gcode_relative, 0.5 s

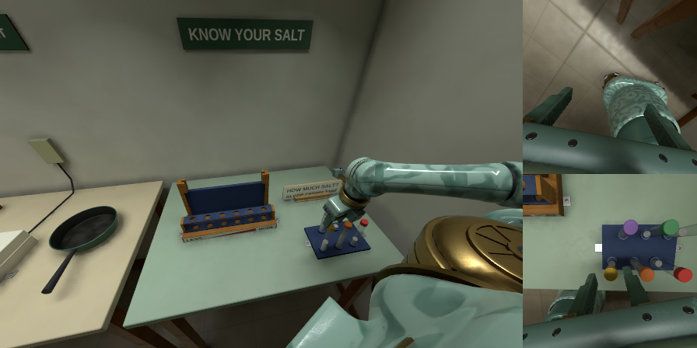R 263 -443 975, 19 -5 -98, -24 -97 0, 40. L 278 239 761, 0 0 -100, 0 -100 0, 110. Base. Head -38 37. Camera 124 -53 1418, 63 -49 -60, -61 -79 0

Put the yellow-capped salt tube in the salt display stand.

T1 G91 G1 X0.2 Y0.9 Z-36.6
